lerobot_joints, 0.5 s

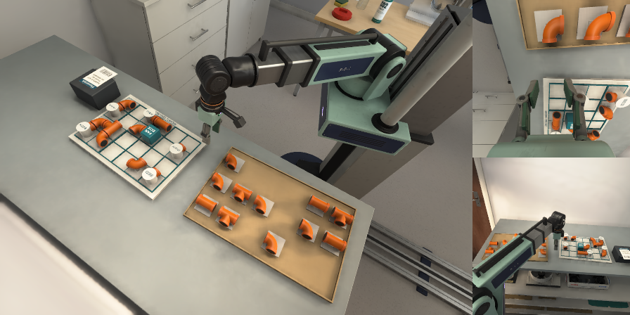R joints -39 95 64 64 0 -95 -126, 504 370 108, 1 0 -100, 26 97 0, 46. Torso joints 610. Base. Camera 361 837 711, 6 -56 -83, -96 -25 10
{"j1.pos": -39.3, "j2.pos": 95.4, "j3.pos": 63.7, "j4.pos": 63.9, "j5.pos": -0.4, "j6.pos": -95.1, "j7.pos": -125.6, "grip.pos": 48, "t1.pos": 610.3, "forward.pos": 0.0, "left.pos": 0.0, "turn_left.pos": 0.0}

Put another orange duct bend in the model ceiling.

{"j1.pos": -44.5, "j2.pos": 92.4, "j3.pos": 46.0, "j4.pos": 46.2, "j5.pos": 0.1, "j6.pos": -92.5, "j7.pos": -121.4, "grip.pos": 48, "t1.pos": 610.3, "forward.pos": -0.2, "left.pos": 0.1, "turn_left.pos": 0.0}
